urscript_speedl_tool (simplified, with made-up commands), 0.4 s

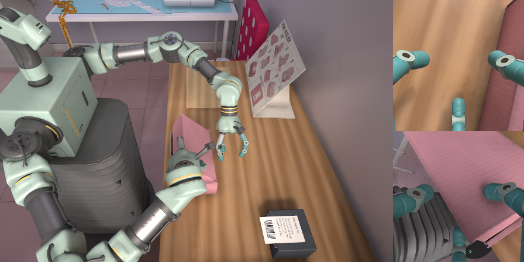R -33 629 451, -6 64 76, 18 76 -62, 66, tips 0 -40 146, 36 20 146, -35 21 146. L 128 739 548, 4 87 -50, -66 -35 -66, 75, tips 0 46 147, 39 -23 147, -39 -23 147. Base. Camera 1586, 1 75 66, 100 -1 0

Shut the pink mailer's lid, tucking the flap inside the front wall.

right: speedl(in_tool([0.000, 0.000, 0.000, 0.00, 0.00, 0.00]), a=5)
right: rq_move(165)
right: set_thumb([0.000, 0.000, 0.000])
right: set_index([0.000, 0.000, 0.000])
right: set_middle([0.001, -0.003, 0.000])
left: speedl(in_tool([-0.011, 0.007, 0.005, 0.00, 0.00, 0.00]), a=5)
left: rq_move(119)
left: set_thumb([0.000, 0.000, 0.000])
left: set_index([0.000, 0.000, 0.000])
left: set_middle([0.000, 0.000, 0.000])
set_base([0.000, 0.000, 0.000])
